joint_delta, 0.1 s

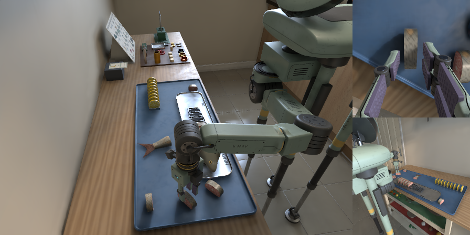R joints -87 101 82 90 79 98 51, 633 363 63, 0 0 -100, -82 -57 0, 34. Torso joints 563. Base. Camera 708 758 700, -9 -77 -63, -99 14 -2

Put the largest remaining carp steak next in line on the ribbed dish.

R498490509507510489498481
